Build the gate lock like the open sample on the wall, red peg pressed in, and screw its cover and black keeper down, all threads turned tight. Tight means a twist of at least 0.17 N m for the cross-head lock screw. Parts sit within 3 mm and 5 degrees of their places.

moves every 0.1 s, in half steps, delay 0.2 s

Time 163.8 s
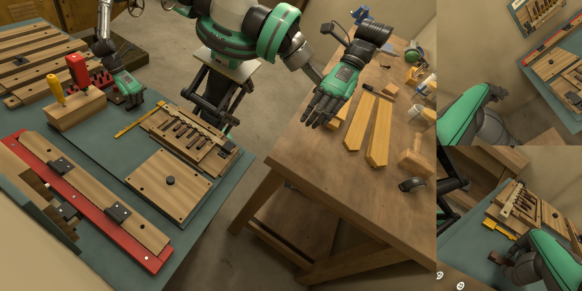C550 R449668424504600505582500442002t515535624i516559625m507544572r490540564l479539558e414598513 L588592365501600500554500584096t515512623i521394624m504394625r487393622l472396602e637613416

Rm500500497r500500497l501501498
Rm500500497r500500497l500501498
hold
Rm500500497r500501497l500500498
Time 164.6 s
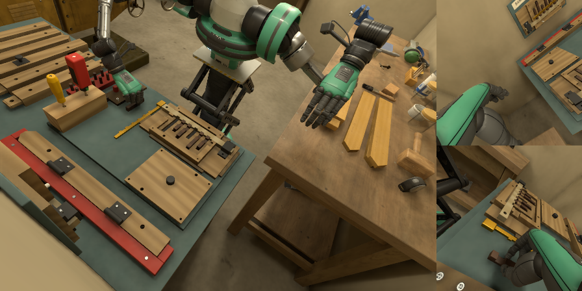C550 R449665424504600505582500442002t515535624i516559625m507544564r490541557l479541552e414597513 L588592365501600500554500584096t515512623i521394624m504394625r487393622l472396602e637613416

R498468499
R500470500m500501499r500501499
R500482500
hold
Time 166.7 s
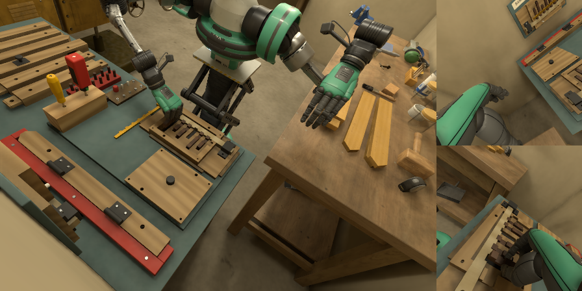C550 R489658401505600504583498445002t515535624i516559625m507545562r490542556l478541551e422597480 L588592365501600500554500584096t515512623i521394624m504394625r487393622l472396602e637613416

hold
R497504501
R496510500500502500500
R497512501
R500510500
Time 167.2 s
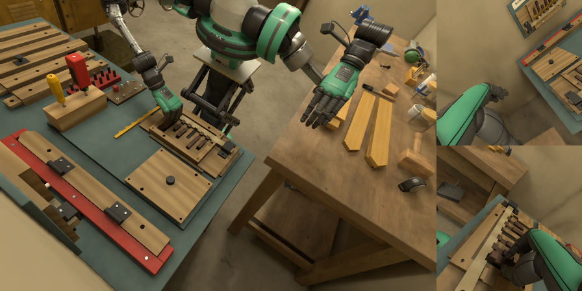C550 R488659401505600504583498445002t515535624i516559625m507545562r490542556l478541551e421597480 L588593365501600500554500584096t515512623i521394624m504394625r487393622l472396602e637613416

R502510501
R504510502
R503508503
R502504505t502511497
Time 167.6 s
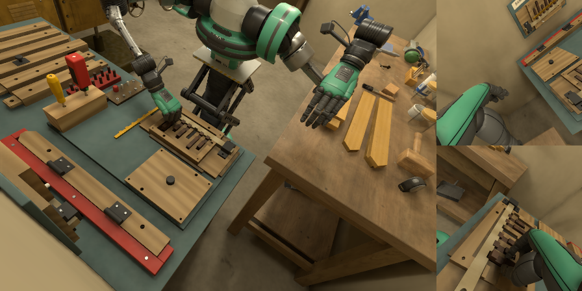C550 R488661401505600504583498444002t515535624i516559625m507545562r490542556l478541551e422599480 L588592365501600500554500584096t515512623i521394624m504394625r487393622l472396602e637613416

hold
R501500503
hold
hold
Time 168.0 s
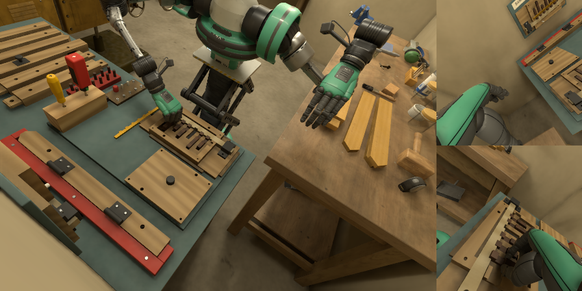C550 R489662401505600504583498444002t515535624i516559625m507545562r490543556l478541551e422599481 L588593365501600500554500584096t515512623i521394624m504394625r487393622l472396602e637613416

hold
R502492501
R502484501
R500480500
R500480500
R500488500
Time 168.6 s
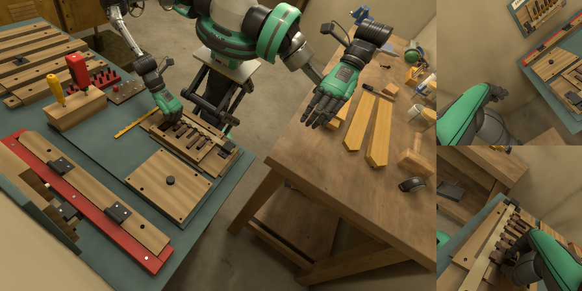C550 R489660402505600504583498444002t515535624i516559625m507545562r490542556l478541551e421598481 L588593365501600500554500584096t515512623i521394624m504394625r487393622l472396602e637613416

hold
hold
R498496499497500501500
R497496497494500504500
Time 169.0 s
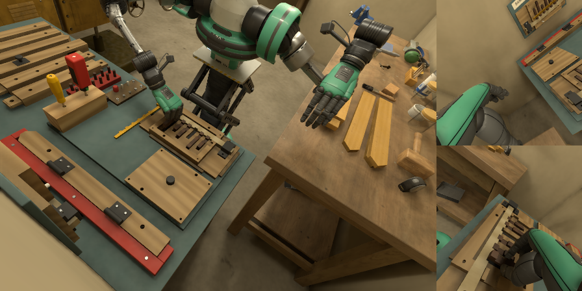C550 R489658401505600504583498444002t516535624i516559625m507545562r490543556l478541551e421597481 L588592365501600500554500584096t515512623i521394624m504394625r487393622l472396602e637613416

R497500497
R498504499
hold
hold
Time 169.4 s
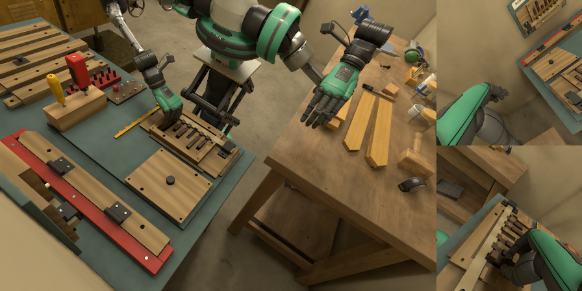C550 R488658401503600502583498444002t516535624i516559625m507545562r490542556l478541551e421597481 L588592365501600500554500584096t515512623i521394624m504394625r487393622l472396602e637613416

hold
R501504498500498500500
R501508498
R500508500
R500508500
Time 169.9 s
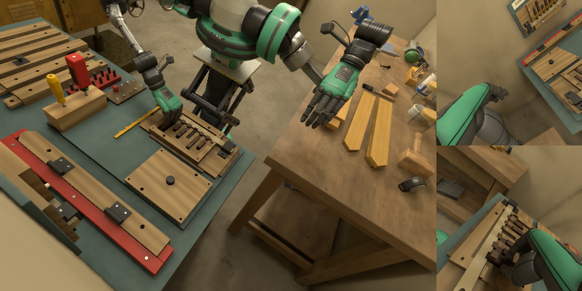C550 R488659401503600502583498445002t516535624i516559625m507545562r490542556l478541551e421598481 L588592365501600500554500584096t515512623i521394624m504394625r487393622l472396602e637613416

hold
hold
hold
R501502503497502501500
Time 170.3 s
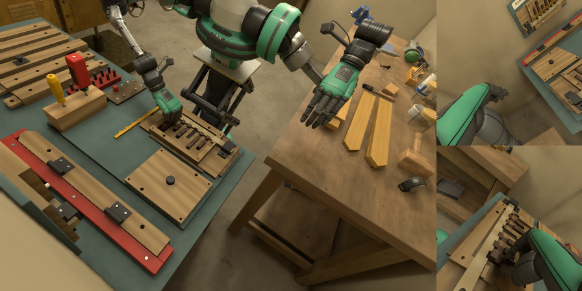C550 R488660401503600502583498445002t516535624i516559625m507545562r490543556l478541551e421598481 L588592365501600500554500584096t515512623i521394624m504394625r487393622l472396602e637613416

R501506503494504504500
R501506503494502504500
R501506503495502502500
R502504505
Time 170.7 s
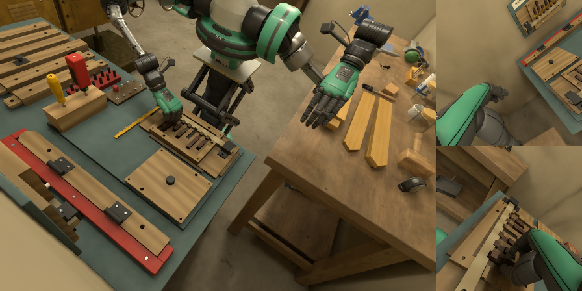C550 R488661401501600498583498444002t516535624i516559625m507545562r490543556l478541551e421598481 L588592365501600500554500584096t515512623i521394624m504394625r487393622l472396602e637613416

R502502505
hold
R502500501
hold
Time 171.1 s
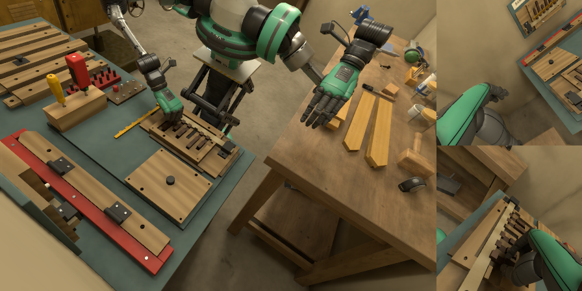C550 R489662401501600497582498443002t516535624i516559625m507545562r490542556l478541551e421598482 L588592365501600500554500584096t515512623i521394624m504394625r487393622l472396602e637613416

hold
hold
Rt501509498i501492498
Rt500503499i500497499
Rt500499500i500501500
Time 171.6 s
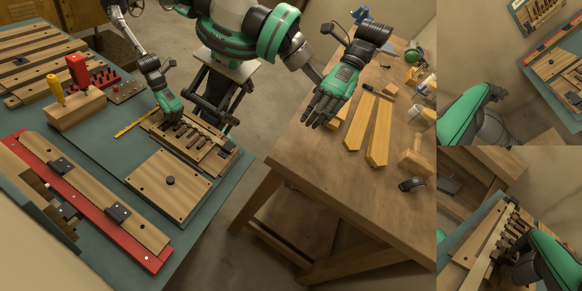C550 R489662401501600497582498443003t515535624i516559625m507545562r490542556l478541551e421598482 L588592365501600500554500584096t515512623i521394624m504394625r487393622l472396602e637613416

Rt500499500
Rt500498500i500502500
Rt501497500i500502500
Ri500502500
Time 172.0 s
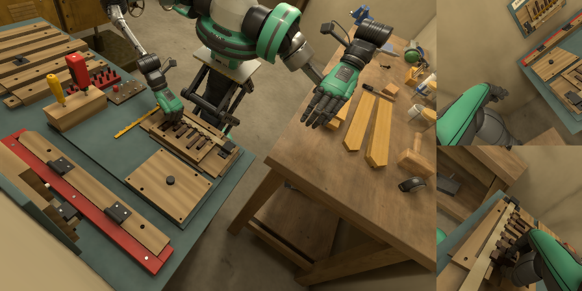C550 R489662401501600497582498443005t515533624i516561626m507545562r490543556l478541551e421598482 L588592365501600500554500584096t515512623i521394624m504394625r487393622l472396602e637613416

Rt500497500
Rt500496500
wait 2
Rt500496501
R497498501
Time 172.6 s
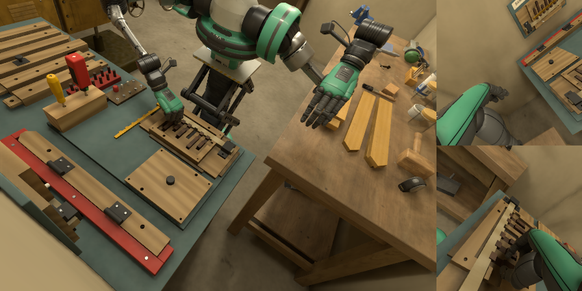C550 R489662401501600497582498443008t516531624i516563626m507545562r490542556l478541551e421598482 L588593365501600500554500584096t515512623i521394624m504394625r487393622l472396602e637613416

R497490501
R497478501
R500466500t499497501e498482499
R502462501t499500500m500500502r500498502l500499502e498478499
R502476501t500502500m500499507r500498506l500499503
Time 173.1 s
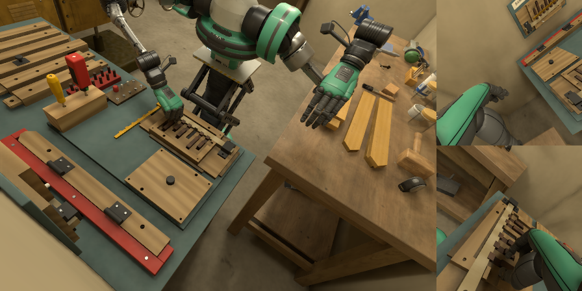C550 R489658401501600497582498443011t515528625i516563626m507545562r490542556l478541551e420596482 L587592365501600500554500584096t515512623i521394624m504394625r487393622l472396602e637613416

R500492500i500501500m500499505
Rm499499507l501499505
Rm499500505r500500502
R497498501t499498500i499502500m500500505r500500502l500499504
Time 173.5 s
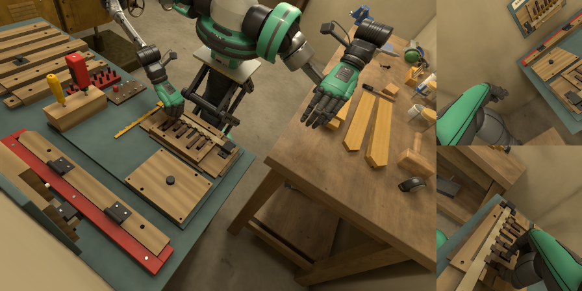C550 R489655402501600497582498443009t515530625i516564626m507544569r490540562l478540555e420594483 L588593365501600500554500584096t515512623i521394624m504394625r487393622l472396602e637613417

R482500508495500502500t499492500i499507500r500500502l500500502
R460500518490500509500t500487500i500512500m500500502r500500502
R437502528484500513500t500484500i500516500r500500502
R421502534481500514500t501487500i500513500
